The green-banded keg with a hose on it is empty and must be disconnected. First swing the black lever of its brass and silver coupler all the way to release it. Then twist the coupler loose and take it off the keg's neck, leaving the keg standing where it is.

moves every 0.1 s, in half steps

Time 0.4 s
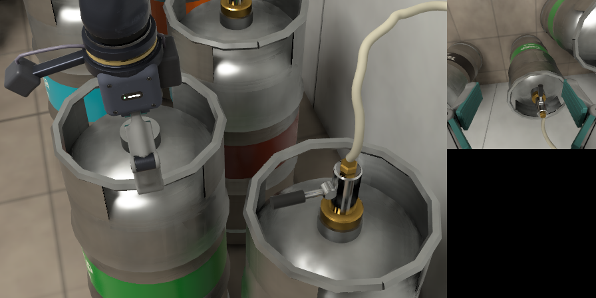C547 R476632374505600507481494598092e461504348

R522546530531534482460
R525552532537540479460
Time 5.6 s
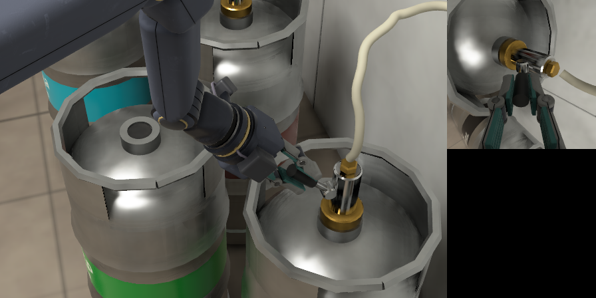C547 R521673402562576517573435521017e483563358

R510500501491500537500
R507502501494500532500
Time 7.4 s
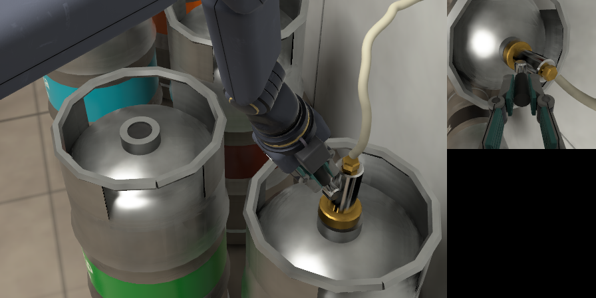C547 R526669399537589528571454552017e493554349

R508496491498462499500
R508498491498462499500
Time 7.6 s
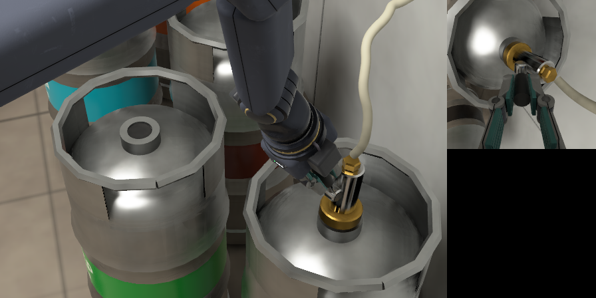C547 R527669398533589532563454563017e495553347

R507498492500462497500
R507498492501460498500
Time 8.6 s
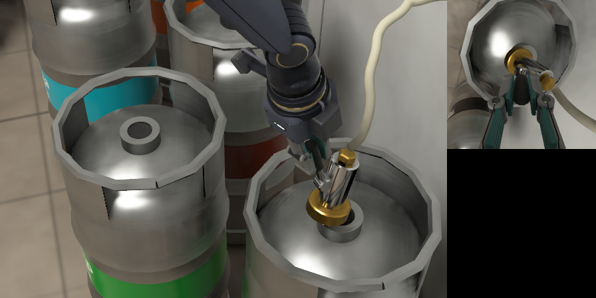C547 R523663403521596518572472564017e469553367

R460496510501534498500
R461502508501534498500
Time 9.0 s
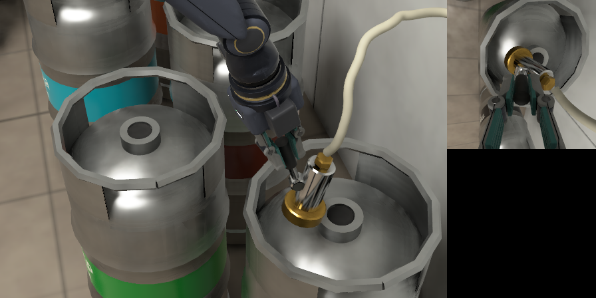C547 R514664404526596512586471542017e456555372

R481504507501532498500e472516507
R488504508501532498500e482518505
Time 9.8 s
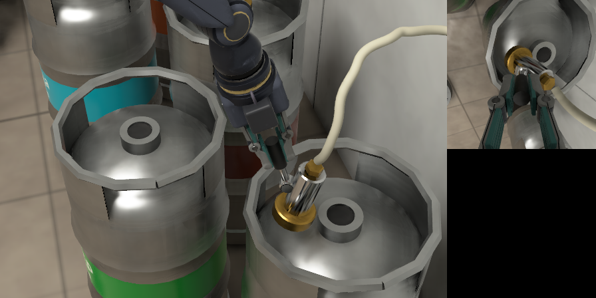C547 R512666406528596505594471518017e452559373

R497514527497528500500e503546497
R499522531497530497500e507562492
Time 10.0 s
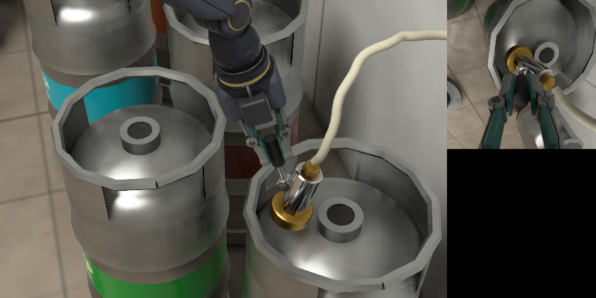C547 R512668410528596500596472508017e452564373

R500524530500528497500e516566488
R500522524500524500500
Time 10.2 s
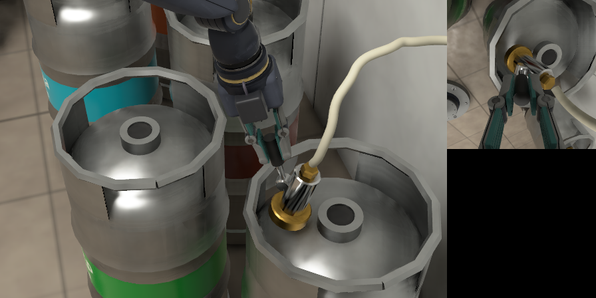C547 R512671413528596496596472498017e454571371

R500516518501518498500
R499510510500510497500
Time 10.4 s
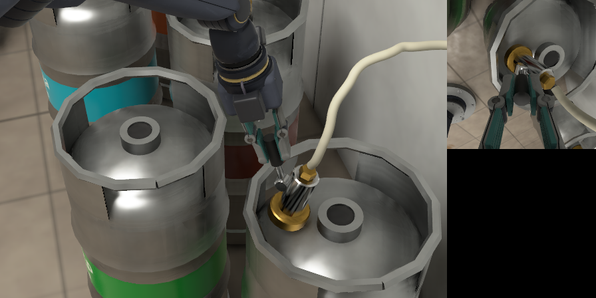C547 R512673414528596494596472493017e456577370

R499506504
R500504500
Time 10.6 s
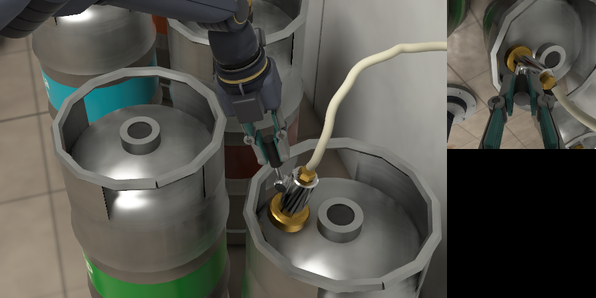C547 R512674414528596494596471492017e457579369

R499504502
R490506502499500492500
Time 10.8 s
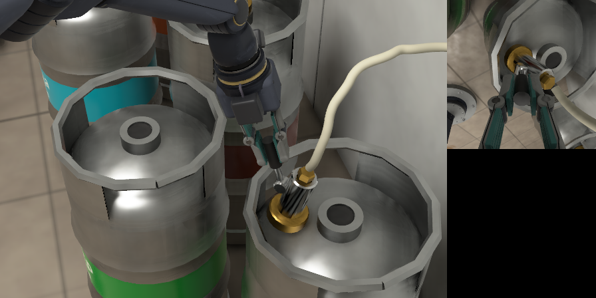C547 R512675415529596494595471492017e457579369

R483506501498502485500
R480510501495502482500e476504506
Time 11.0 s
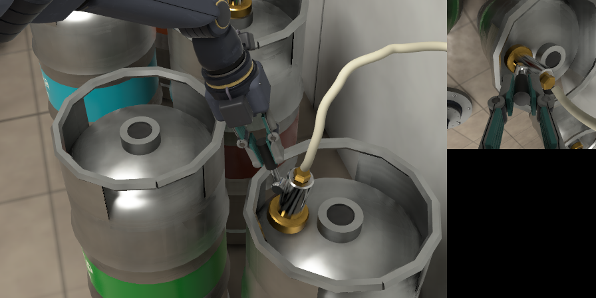C547 R509676415536593493593464493017e452580370

R482508503496500483500e493498502
R489504504499500492500e499498502
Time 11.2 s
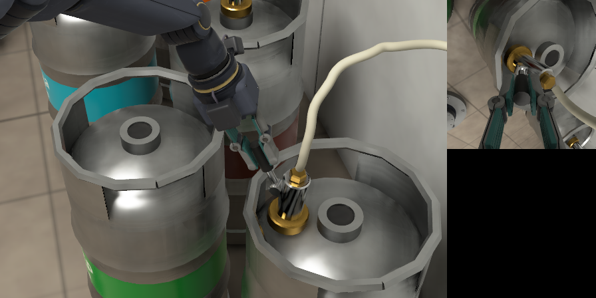C547 R508677415542591492590458493017e451580370

Re503498500
hold
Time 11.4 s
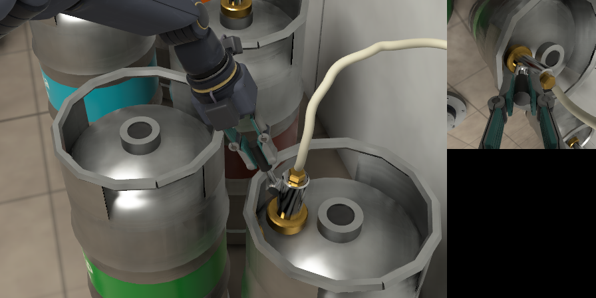C547 R508677415541591492591458493017e451580370

R497500500
R497502500500500500515
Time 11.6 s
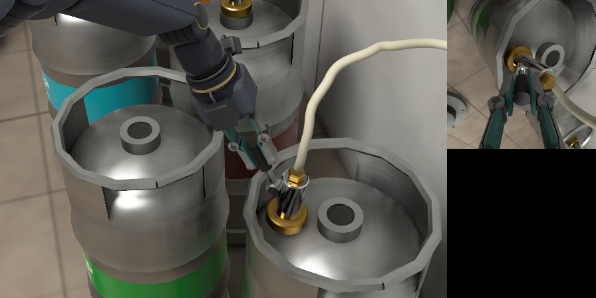C547 R507677415541591492590458493017e451580370

hold
hold
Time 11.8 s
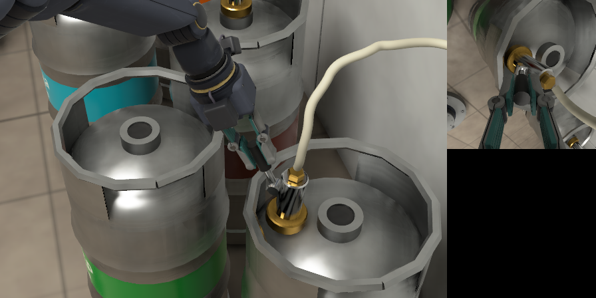C547 R507677415542591492590458493017e451580370

hold
hold
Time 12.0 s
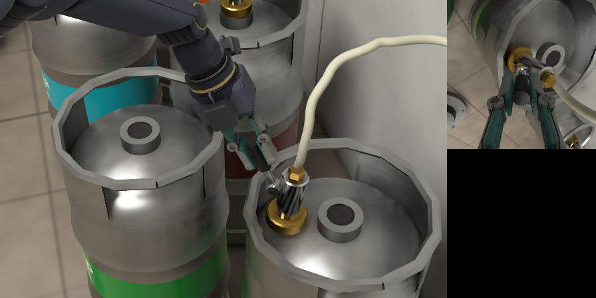C547 R507677415542591492590458493021e451580370

hold
hold
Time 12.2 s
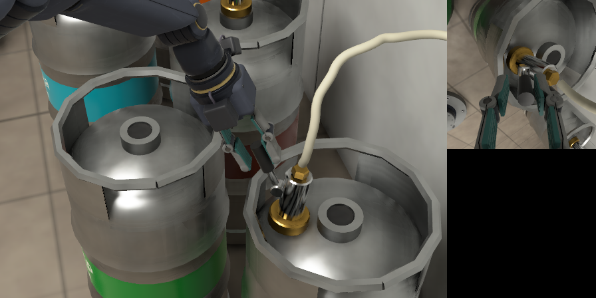C547 R507677415541591492591458493032e451580370

hold
R500500500500500500522
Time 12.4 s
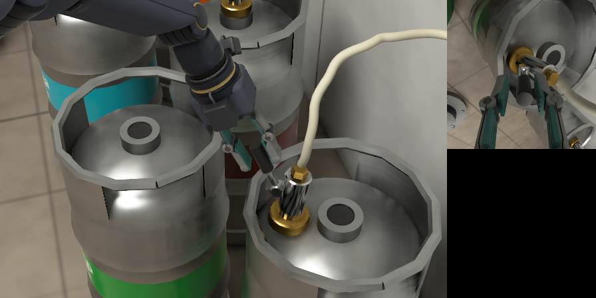C547 R507677415541591492591458493033e451580370

R497502500
R492504501
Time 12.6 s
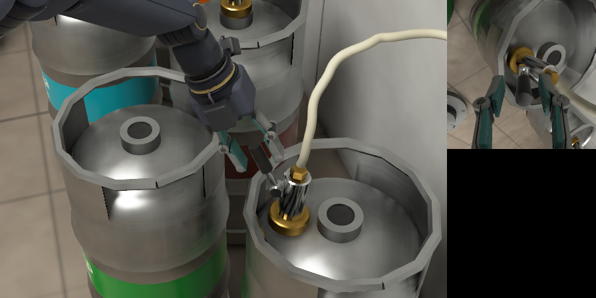C547 R507677415541591492591458493047e451580370

R490504502502500501500
R490502502500500503500
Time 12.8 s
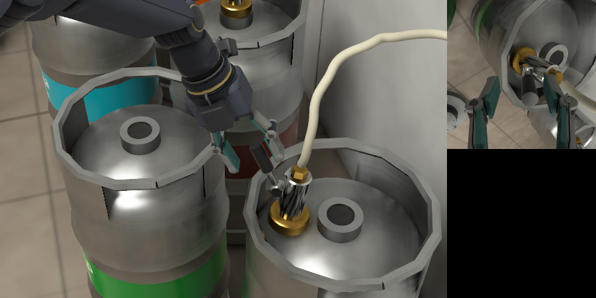C547 R506678415541591492591459493054e450580370

R493500502
hold
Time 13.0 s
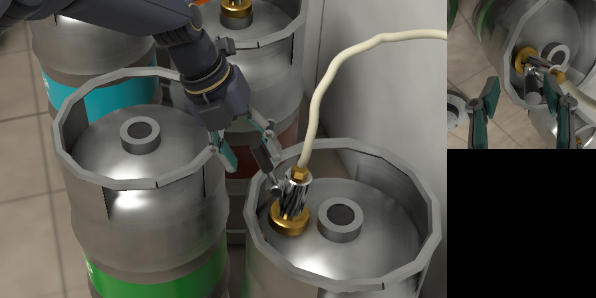C547 R505678415540591492591459493054e450580370

hold
R495486503497494500500e506474505
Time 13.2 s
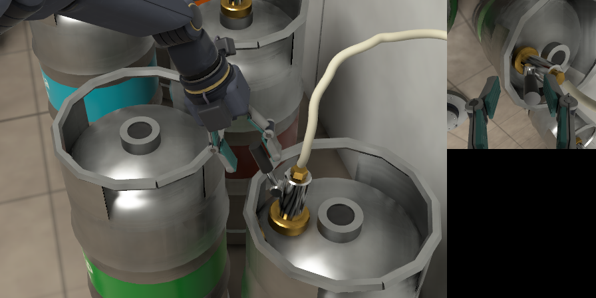C547 R505677415540591492591459494054e450580370

R488468505494486500500e504452511
R481454510490480502500e499440513
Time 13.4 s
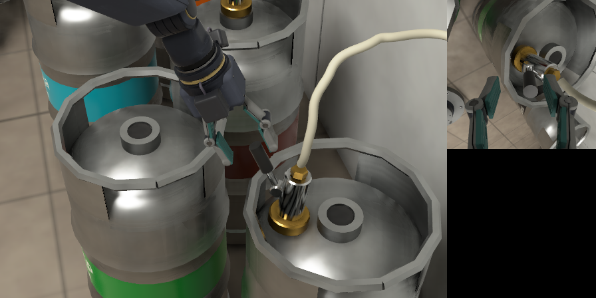C547 R503673416541591492591459501054e451575371

R477448511489476504500e498436511
R477444511489474504500e498434509
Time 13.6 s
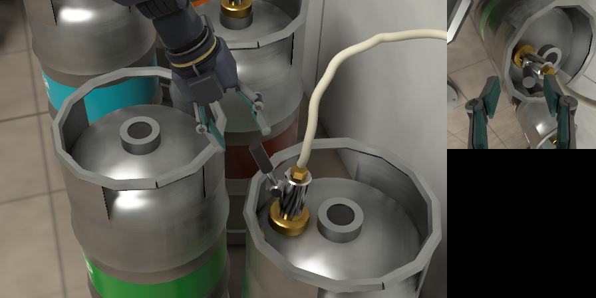C547 R500667418540591492591461512054e450567373

R477444511487476502500e498440506
R481452510490480502500e499452502
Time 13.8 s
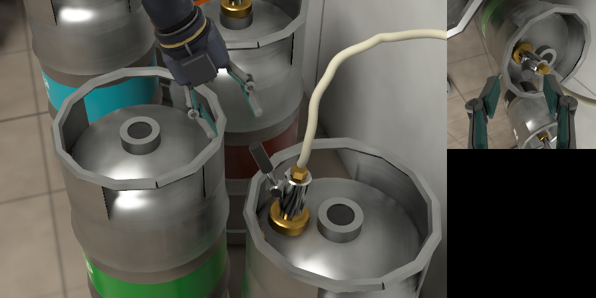C547 R498661419541591492590462522054e450561373

R485464505493484502500e499464502
R492482503
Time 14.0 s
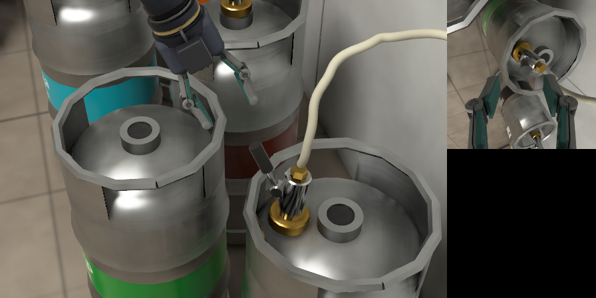C547 R496657419540591492589463527054e450556373

R497494503497498500500
R500500500
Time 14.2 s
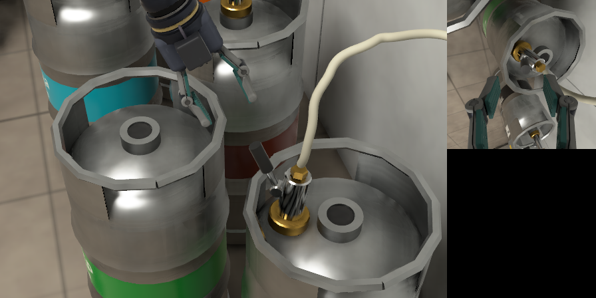C547 R496657420540591492589463528054e450556373

hold
hold
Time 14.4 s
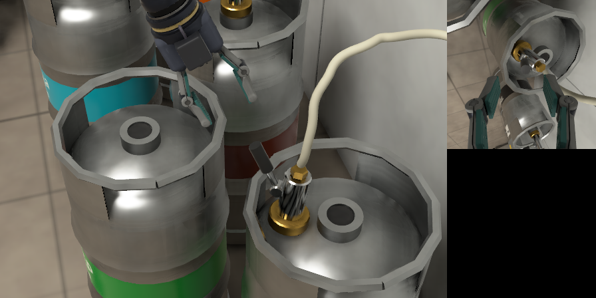C547 R496657419540591492589463528054e450556373

hold
hold
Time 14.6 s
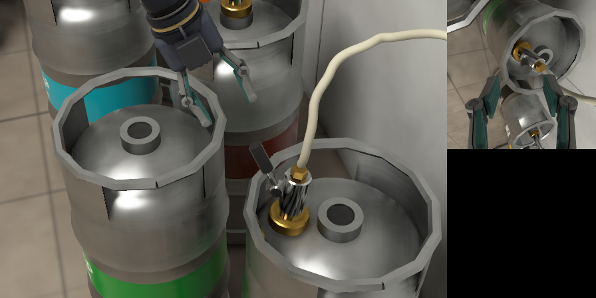C547 R496657419540591492589463528054e450556373

hold
hold
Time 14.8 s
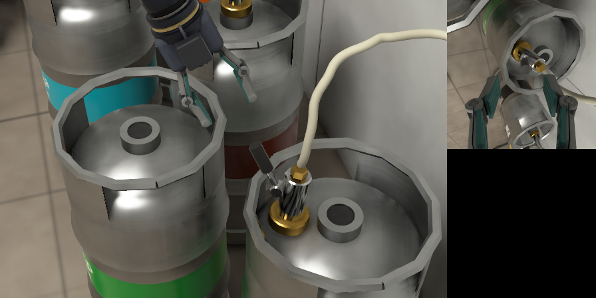C547 R496657419540591492589463528054e450556373

hold
hold
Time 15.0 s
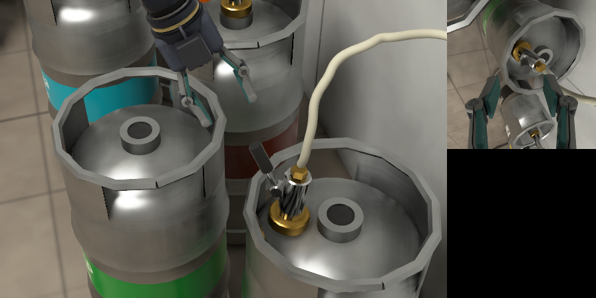C547 R496657419540591492589463528054e450556373

done
